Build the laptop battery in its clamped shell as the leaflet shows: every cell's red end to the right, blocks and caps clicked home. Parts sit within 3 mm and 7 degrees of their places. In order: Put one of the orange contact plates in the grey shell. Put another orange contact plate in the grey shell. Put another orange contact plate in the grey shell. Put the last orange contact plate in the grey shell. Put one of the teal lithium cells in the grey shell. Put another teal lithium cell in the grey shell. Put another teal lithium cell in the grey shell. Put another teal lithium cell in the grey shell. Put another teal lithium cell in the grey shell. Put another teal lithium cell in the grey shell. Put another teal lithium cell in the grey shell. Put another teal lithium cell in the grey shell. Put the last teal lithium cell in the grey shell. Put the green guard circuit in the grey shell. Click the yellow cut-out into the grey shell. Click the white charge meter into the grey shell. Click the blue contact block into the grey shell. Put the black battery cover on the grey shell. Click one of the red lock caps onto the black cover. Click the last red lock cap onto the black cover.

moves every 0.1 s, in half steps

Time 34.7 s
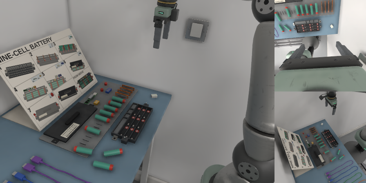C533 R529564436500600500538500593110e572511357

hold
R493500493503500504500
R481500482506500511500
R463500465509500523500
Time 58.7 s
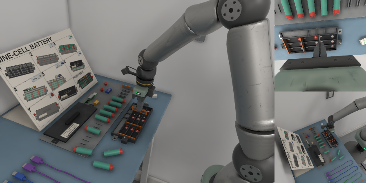C533 R514633421494600503537500593002e558516365

R504512485
R500510500
hold
hold
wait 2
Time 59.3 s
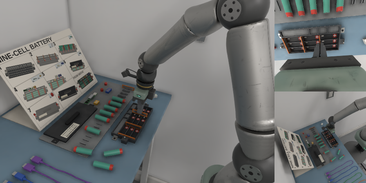C533 R514635421495600502537500593002e558516365

R500504500
R500506500
R502506500
R504504499500500498500
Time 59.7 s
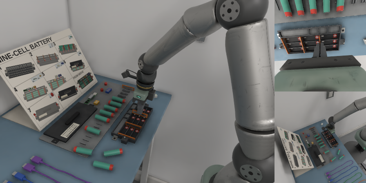C533 R515636421495600502537500593002e558517365

R502504500497500494500
R500504500497500492500
R500506500497500494500
R500504500497500496500
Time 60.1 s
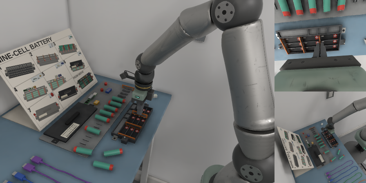C533 R514637421499600500538500593002e556518366

hold
R500502502
hold
R500502502
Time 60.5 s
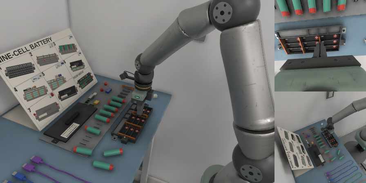C533 R514637421499600500537501593002e555518367

R500504502
R500508500
R500508500
R500508500
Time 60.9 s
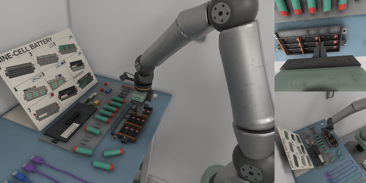C533 R514639421499600500537501593002e554519368

hold
hold
hold
R500500500500500498511
hold
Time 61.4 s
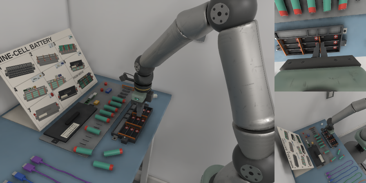C533 R514639421500600500538500593013e554519368

R500500500500500500500
hold
hold
hold
R500490500
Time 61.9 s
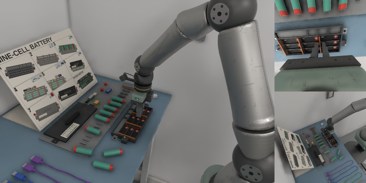C533 R514639421500600500538500593013e554519368

R500482502
R496484515
R489490534500500500503
R480494561
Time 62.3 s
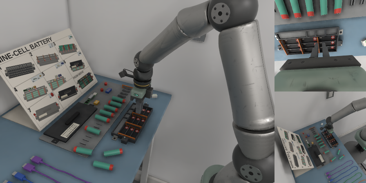C533 R513636425500600500537500593016e554519369

R474494588
R470494603
R471494607
R469494607
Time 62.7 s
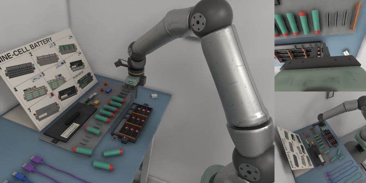C533 R507634446500600499537501593016e547528381

R469494607
R468494605
R470494601
R475496582
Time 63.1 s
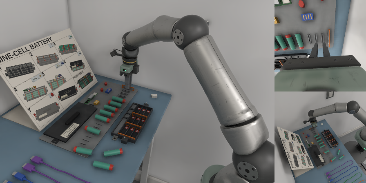C533 R500633469500600499537501593016e541543396

R482498561
R490500532
R496506513502502500500
hold
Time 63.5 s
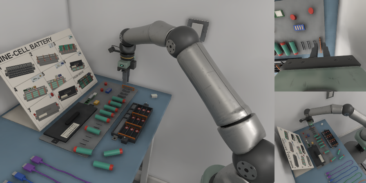C533 R497633478500600499538500592016e540551402

hold
hold
hold
hold
R502508500
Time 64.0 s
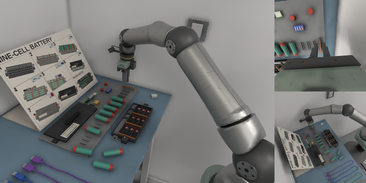C533 R497633478500600500538500592016e540551402

R502516498500498500500
R502520498
R500520498
R500516500
